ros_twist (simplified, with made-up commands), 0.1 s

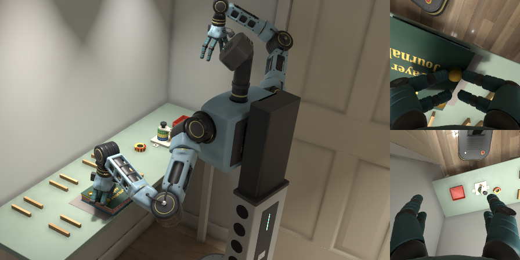R 406 -269 415, 0 0 -100, 0 100 0, 112, tips 19 -66 131, 19 66 131, -19 66 131, -19 -66 131. L 267 456 32, 7 5 -100, -56 83 0, 16, tips 19 17 108, 19 -16 108, -19 -12 106, -19 12 106. Base. Camera -856 1266 1104, 58 -66 -48, -72 -69 8

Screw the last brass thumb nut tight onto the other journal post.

right_twist: {linear: {x: 0.000, y: 0.000, z: 0.000}, angular: {x: 0.00, y: 0.00, z: 0.00}}
right_gripper: {position: 0.112}
right_thumb: {thumb_x: 0.000, thumb_y: 0.000, thumb_z: 0.000}
right_index: {index_x: 0.000, index_y: 0.000, index_z: 0.000}
right_middle: {middle_x: 0.000, middle_y: 0.000, middle_z: 0.000}
right_ring: {ring_x: 0.000, ring_y: 0.000, ring_z: 0.000}
left_twist: {linear: {x: 0.003, y: -0.046, z: -0.002}, angular: {x: 0.04, y: -0.02, z: -2.17}}
left_gripper: {position: 0.002}
left_thumb: {thumb_x: 0.000, thumb_y: 0.000, thumb_z: 0.000}
left_index: {index_x: 0.000, index_y: 0.000, index_z: 0.000}
left_middle: {middle_x: 0.000, middle_y: 0.000, middle_z: 0.000}
left_ring: {ring_x: 0.000, ring_y: 0.000, ring_z: 0.000}
cmd_vel: {linear: {x: 0.000, y: 0.000}, angular: {z: 0.00}}
